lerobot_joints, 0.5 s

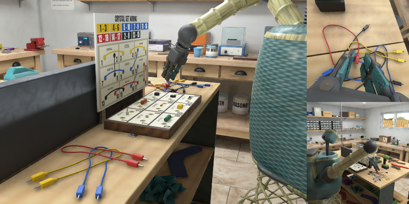R joints 133 21 58 119 -90 -58 89, 675 52 946, 47 5 -88, 10 -100 0, 26. Torso joints 489. Base. Camera -414 1007 1219, 75 -60 -27, -62 -79 2
{"j1.pos": 132.6, "j2.pos": 20.7, "j3.pos": 58.0, "j4.pos": 118.7, "j5.pos": -90.4, "j6.pos": -57.5, "j7.pos": 89.5, "grip.pos": 24, "t1.pos": 488.8, "forward.pos": 0.0, "left.pos": 0.0, "turn_left.pos": 0.0}

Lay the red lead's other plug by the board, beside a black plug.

{"j1.pos": 131.0, "j2.pos": 16.0, "j3.pos": 59.8, "j4.pos": 108.6, "j5.pos": -73.6, "j6.pos": -66.4, "j7.pos": 96.8, "grip.pos": 21, "t1.pos": 488.1, "forward.pos": 0.0, "left.pos": 0.0, "turn_left.pos": 0.0}
